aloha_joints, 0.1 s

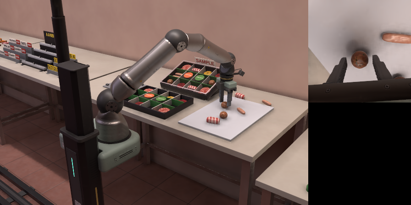R joints 34 46 24 78 -19 60 13, 619 -210 47, 0 0 -100, -35 -94 0, 52. Torso joints 487. Base. Camera -831 -1109 762, 66 64 -39, 69 -72 -3
[0.602, 0.798, 0.416, 1.360, -0.338, 1.054, 0.223, 0.47, 0.487, 0.000, 0.000, 0.000]

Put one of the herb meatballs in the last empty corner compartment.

[0.601, 0.805, 0.413, 1.364, -0.340, 1.043, 0.224, 0.48, 0.487, 0.000, 0.000, 0.000]
